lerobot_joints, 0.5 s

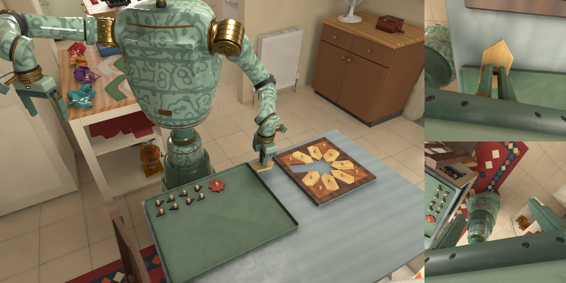R joints 117 50 -106 105 -109 108 -161, 424 -249 1201, 1 0 -100, 0 -100 0, 110. L joints -35 22 25 127 73 -120 -23, 155 410 877, -1 0 -100, 85 53 -1, 10. Torso joints 436. Base. Camera 998 463 1670, -74 -23 -63, -26 96 -5
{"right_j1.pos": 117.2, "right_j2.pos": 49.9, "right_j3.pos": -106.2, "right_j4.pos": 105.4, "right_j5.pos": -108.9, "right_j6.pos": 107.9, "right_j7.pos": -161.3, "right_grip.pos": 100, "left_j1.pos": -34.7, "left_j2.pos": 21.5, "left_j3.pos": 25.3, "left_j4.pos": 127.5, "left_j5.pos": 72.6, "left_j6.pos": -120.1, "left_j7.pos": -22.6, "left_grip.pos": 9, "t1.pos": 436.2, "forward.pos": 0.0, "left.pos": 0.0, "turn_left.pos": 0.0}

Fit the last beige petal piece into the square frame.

{"right_j1.pos": 117.2, "right_j2.pos": 49.8, "right_j3.pos": -106.2, "right_j4.pos": 105.4, "right_j5.pos": -108.9, "right_j6.pos": 107.8, "right_j7.pos": -161.3, "right_grip.pos": 100, "left_j1.pos": -40.7, "left_j2.pos": 27.2, "left_j3.pos": 41.8, "left_j4.pos": 112.7, "left_j5.pos": 79.2, "left_j6.pos": -108.9, "left_j7.pos": -56.2, "left_grip.pos": 0, "t1.pos": 436.8, "forward.pos": 0.0, "left.pos": 0.0, "turn_left.pos": 0.0}
